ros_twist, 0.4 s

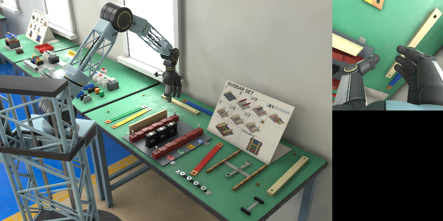R 686 -375 107, 4 0 -100, 99 -16 4, 42, tips 0 -34 176, 30 31 178, 0 31 178, -30 32 178. Base. Camera -1123 -823 1066, 84 23 -49, 24 -97 -4

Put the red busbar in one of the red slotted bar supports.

twist: {linear: {x: 0.204, y: -0.013, z: -0.041}, angular: {x: 0.00, y: 0.01, z: -0.97}}
gripper: {position: 0.042}
thumb: {thumb_x: 0.000, thumb_y: 0.000, thumb_z: 0.000}
index: {index_x: 0.000, index_y: 0.000, index_z: 0.000}
middle: {middle_x: 0.000, middle_y: 0.000, middle_z: 0.000}
ring: {ring_x: 0.000, ring_y: 0.000, ring_z: 0.000}
cmd_vel: {linear: {x: 0.000, y: 0.000}, angular: {z: 0.000}}
